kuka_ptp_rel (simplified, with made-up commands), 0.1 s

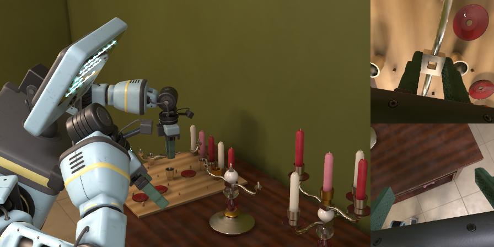R joints 123 45 -43 136 -87 110 -114, 401 -179 355, 54 20 -82, 34 -94 0, 110. L joints 93 91 -67 95 -90 85 21, 405 595 87, -1 0 -100, 29 -96 -1, 27. Torso joints 350. Base. Camera 493 -1256 928, -2 93 -37, 100 0 -4

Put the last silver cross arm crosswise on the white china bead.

L: PTP_REL {A1 1.52, A2 -1.43, A3 2.07, A4 1.35, A5 -0.06, A6 3.58, A7 3.74}
L: GRIP(15.7)
